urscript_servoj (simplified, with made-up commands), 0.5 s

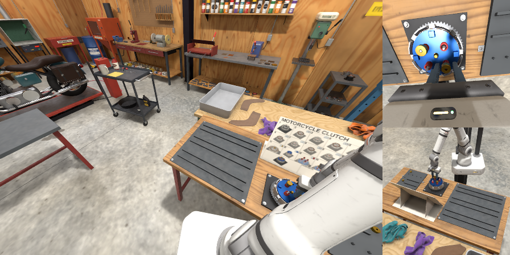R joints 51 20 131 -1 29 154, 303 -299 952, -1 -1 -100, -40 -92 1, 31. Torso joints 546. Base. Camera 5 164 1584, 73 12 -68, 17 -99 0
servoj([0.8817, 0.3479, 2.2839, -0.0191, 0.5094, 2.6842])
rq_move(182)
set_torso([0.546])
set_base([0.000, 0.000, 0.0000])

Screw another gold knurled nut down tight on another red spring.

servoj([0.8851, 0.3452, 2.2861, -0.0069, 0.5074, 1.5006])
set_base([0.000, 0.000, 0.0001])
